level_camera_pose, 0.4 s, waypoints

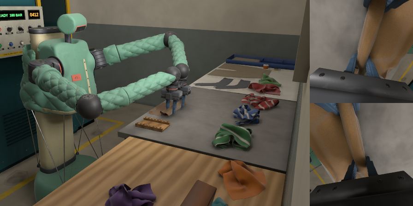R 101 574 1565, -1 100 0, 88 1 -47, 27. L 161 575 1676, 0 100 1, -88 -1 47, 27. Base. Camera 1393, 1 32 95, 100 -2 0
R525643641499600500588501453027 L540644669500600501412499547027 B500500500

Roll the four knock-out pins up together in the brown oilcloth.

R525641641499600500588501453017 L540641669500600501412499547017
